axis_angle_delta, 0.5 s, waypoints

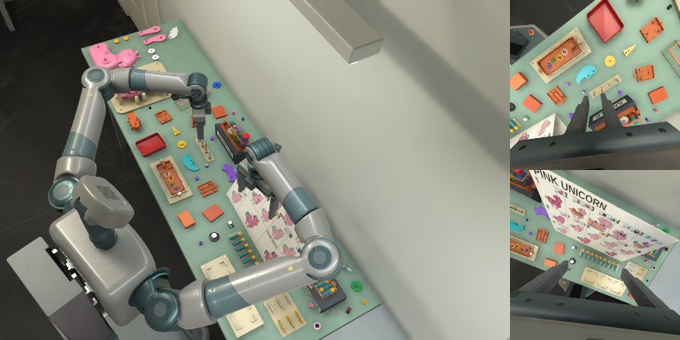R 506 -132 1112, 0 0 -100, 0 -100 0, 128. L 634 308 960, -1 0 -100, 64 77 -1, 29. Base. Camera -99 -673 2421, 43 39 -81, 72 -70 4

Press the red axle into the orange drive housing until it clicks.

right position: 0.0 0.0 0.0
left position: 2.5 0.6 -5.3; rotation: 0.01 -0.08 -1.00 5.3
